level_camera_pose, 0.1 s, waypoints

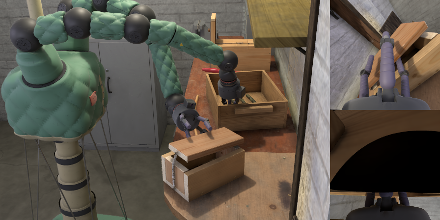R 224 720 1449, 11 95 28, -93 20 -32, 31. L 67 615 1092, 25 -3 -97, -93 25 -25, 68. Camera 762, -2 44 90, 100 5 0
R556680612511595528407520468031 L517654523525497403407525475068

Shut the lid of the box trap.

R554661608511595528407520468031 L517655521524527407405525482067
